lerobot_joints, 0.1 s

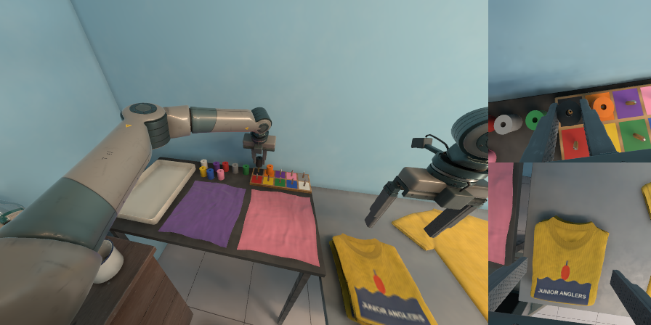R joints 104 64 -87 127 -76 98 -116, 457 -324 1008, 0 0 -100, 1 -100 0, 128. L joints 99 19 -102 80 -101 72 -116, 781 72 931, 38 0 -92, -1 -100 -1, 32. Torso joints 641. Base. Head 11 36. Camera 142 16 1382, 79 16 -58, 20 -98 0
{"right_j1.pos": 104.2, "right_j2.pos": 63.9, "right_j3.pos": -87.1, "right_j4.pos": 127.3, "right_j5.pos": -75.6, "right_j6.pos": 98.4, "right_j7.pos": -116.0, "right_grip.pos": 100, "left_j1.pos": 98.6, "left_j2.pos": 18.6, "left_j3.pos": -101.9, "left_j4.pos": 80.0, "left_j5.pos": -100.8, "left_j6.pos": 71.9, "left_j7.pos": -115.9, "left_grip.pos": 25, "t1.pos": 640.7, "forward.pos": 0.0, "left.pos": 0.0, "turn_left.pos": 0.0, "pan.pos": 11.4, "tilt.pos": 35.6}

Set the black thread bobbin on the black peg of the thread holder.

{"right_j1.pos": 104.2, "right_j2.pos": 63.9, "right_j3.pos": -87.1, "right_j4.pos": 127.3, "right_j5.pos": -75.6, "right_j6.pos": 98.4, "right_j7.pos": -115.9, "right_grip.pos": 100, "left_j1.pos": 98.4, "left_j2.pos": 18.7, "left_j3.pos": -102.1, "left_j4.pos": 80.1, "left_j5.pos": -101.1, "left_j6.pos": 71.7, "left_j7.pos": -115.7, "left_grip.pos": 21, "t1.pos": 640.7, "forward.pos": 0.1, "left.pos": 0.1, "turn_left.pos": 0.0, "pan.pos": 11.5, "tilt.pos": 35.6}
